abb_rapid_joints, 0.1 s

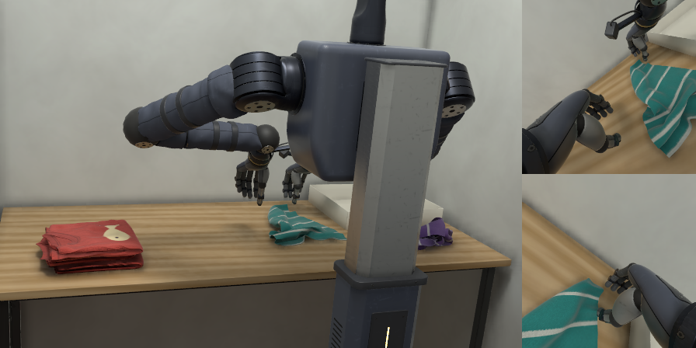R joints 53 26 -73 76 26 -54 59, 652 -113 57, 5 4 -100, 100 3 5, 43, tips 15 18 124, 21 76 126, 4 75 125, -13 76 122, -27 78 110. L joints 59 39 -93 126 17 -83 91, 441 77 124, 6 -5 -100, -100 4 -6, 42, tips 15 -18 125, 21 -75 126, 4 -75 125, -12 -76 121, -28 -78 109. Torso joints 759. Base. Camera -1134 630 610, 91 -32 -24, -32 -95 7
T_ROB_R: MoveAbsJ [53.3,25.8,-73.2,75.5,26.0,-54.3,59.2], vmax, fine, tool0;
T_ROB_R: g_MoveTo 42.7;
T_ROB_R: Set_thumb [15.2,17.8,124.4];
T_ROB_R: Set_index [21.0,75.5,125.8];
T_ROB_R: Set_middle [3.8,75.4,125.2];
T_ROB_R: Set_ring [-12.5,76.0,121.8];
T_ROB_R: Set_little [-27.1,78.0,109.6];
T_ROB_L: MoveAbsJ [59.3,38.5,-92.8,125.6,17.2,-82.7,91.2], vmax, fine, tool0;
T_ROB_L: g_MoveTo 41.7;
T_ROB_L: Set_thumb [15.1,-18.4,124.5];
T_ROB_L: Set_index [21.4,-75.2,125.7];
T_ROB_L: Set_middle [3.6,-75.1,125.1];
T_ROB_L: Set_ring [-12.4,-75.7,121.2];
T_ROB_L: Set_little [-27.7,-78.1,109.4];
Set_torso [759.2];
Set_base [0.0,0.0,0.0];

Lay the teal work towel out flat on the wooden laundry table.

T_ROB_R: MoveAbsJ [54.0,26.3,-72.7,76.8,26.8,-55.5,58.8], vmax, fine, tool0;
T_ROB_R: g_MoveTo 42.9;
T_ROB_R: Set_thumb [15.1,18.2,123.8];
T_ROB_R: Set_middle [3.9,76.0,124.9];
T_ROB_R: Set_ring [-12.5,75.4,121.7];
T_ROB_R: Set_little [-27.1,78.2,109.5];
T_ROB_L: g_MoveTo 42.2;
T_ROB_L: Set_thumb [15.3,-18.5,124.5];
T_ROB_L: Set_index [21.4,-75.9,125.8];
T_ROB_L: Set_middle [3.6,-75.2,125.1];
T_ROB_L: Set_little [-27.6,-78.3,109.3];
Set_base [-0.1,0.0,0.0];
